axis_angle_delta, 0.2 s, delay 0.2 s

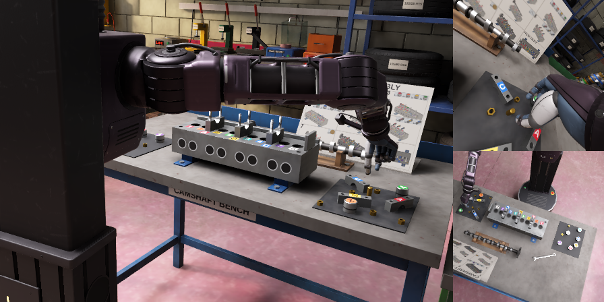R 544 -502 81, 0 0 -100, 91 -41 0, 23, tips 13 14 105, 13 63 105, 5 37 63, -8 34 56, -18 33 50. Base. Camera -571 -512 445, 89 34 -31, 37 -93 5

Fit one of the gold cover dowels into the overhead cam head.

position: 0.1 0.0 -2.7; rotation: -0.51 -0.85 -0.11 0.2; gripper: 1.9; thumb: 0.0 0.2 0.0; index: -0.1 0.0 0.0; middle: 0.0 0.0 0.0; ring: 0.0 0.0 0.0; little: 0.1 0.0 -0.1
